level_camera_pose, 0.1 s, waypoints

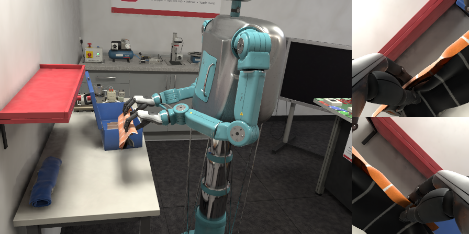R -188 535 1325, -63 76 -16, -74 -65 -20, 2, tips 15 44 125, 21 61 126, 4 60 126. L -152 536 1152, -64 76 -10, 76 64 11, 5, tips 15 -45 125, 22 -65 125, 5 -64 126. Base. Camera 768, 2 37 93, 100 -6 0
R453634581437576484426435480002t500500500i500500500m500500500 L462634538436576490576564511005t500500500i500500500m500500500 B500500500

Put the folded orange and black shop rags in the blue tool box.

R453634581437575483427434481001t503524490i499485494m501491496 L462634538436576490576564511000t502478491i498513496m500508497 B501487502
